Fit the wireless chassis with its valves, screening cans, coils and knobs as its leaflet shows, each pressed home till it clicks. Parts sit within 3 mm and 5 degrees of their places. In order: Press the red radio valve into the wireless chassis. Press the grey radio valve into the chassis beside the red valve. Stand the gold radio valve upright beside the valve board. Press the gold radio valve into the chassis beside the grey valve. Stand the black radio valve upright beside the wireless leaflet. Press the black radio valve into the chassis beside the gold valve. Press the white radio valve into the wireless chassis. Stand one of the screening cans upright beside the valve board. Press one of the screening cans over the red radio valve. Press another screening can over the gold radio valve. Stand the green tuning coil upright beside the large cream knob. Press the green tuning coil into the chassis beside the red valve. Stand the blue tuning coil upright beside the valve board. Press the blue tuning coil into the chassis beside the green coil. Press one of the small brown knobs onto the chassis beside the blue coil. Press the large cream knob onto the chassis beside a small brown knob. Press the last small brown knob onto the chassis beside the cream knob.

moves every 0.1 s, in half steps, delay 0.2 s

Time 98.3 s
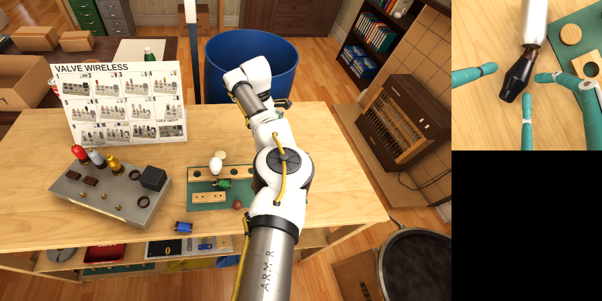C553 R553658382533594488427518434050t500445700i517510700m483510700e530581297

hold
hold
R498498490
hold
hold
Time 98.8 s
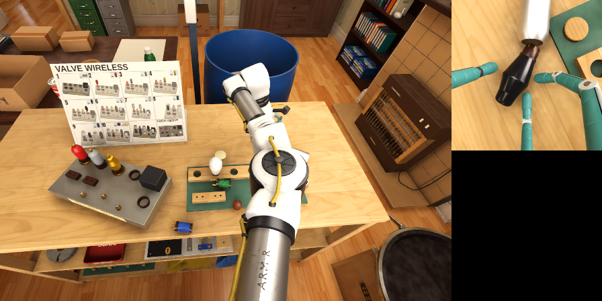C553 R553662382533594488427518434050t500445700i517510700m483510700e529584297

hold
Rt500503500i497498500m502498500
Rt500505500i495497500m504497500
Rt500505500m504497500
Rt500505500i495497500m505498500
Rt500505500i495497500m505498500
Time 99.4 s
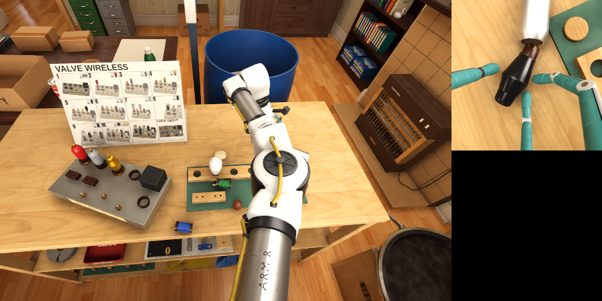C553 R553663382533594488427518434043t500448700i514508700m485508700e529584297

Rt500505500i495497500m505498500
Rt500505500i495497500m504497500
Rt500501500i499500500m504497500
Rt500504500i494497498m505497498
Rt500512498i485491493m514492493
